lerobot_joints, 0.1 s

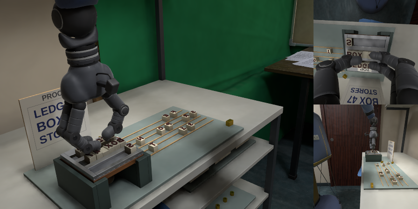R joints 127 10 -116 109 -64 28 90, 655 75 118, 1 -6 -100, -12 99 -6, 17, tips 0 -21 158, 15 19 161, -15 19 161. Torso joints 555. Base. Camera 125 316 421, 74 -56 -37, -62 -79 -5
{"j1.pos": 126.9, "j2.pos": 9.6, "j3.pos": -115.7, "j4.pos": 109.1, "j5.pos": -64.2, "j6.pos": 28.4, "j7.pos": 90.1, "grip.pos": 11, "thumb_x.pos": 0.0, "thumb_y.pos": -20.6, "thumb_z.pos": 158.4, "index_x.pos": 15.2, "index_y.pos": 18.7, "index_z.pos": 160.8, "middle_x.pos": -15.2, "middle_y.pos": 18.8, "middle_z.pos": 160.8, "t1.pos": 555.3, "forward.pos": 0.0, "left.pos": 0.0, "turn_left.pos": 0.0}

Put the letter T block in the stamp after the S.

{"j1.pos": 127.3, "j2.pos": 14.4, "j3.pos": -117.8, "j4.pos": 111.0, "j5.pos": -63.6, "j6.pos": 27.1, "j7.pos": 86.8, "grip.pos": 11, "thumb_x.pos": 0.0, "thumb_y.pos": -20.8, "thumb_z.pos": 158.5, "index_x.pos": 15.2, "index_y.pos": 19.5, "index_z.pos": 160.0, "middle_x.pos": -15.2, "middle_y.pos": 19.5, "middle_z.pos": 160.0, "t1.pos": 555.4, "forward.pos": 0.0, "left.pos": 0.0, "turn_left.pos": 0.0}
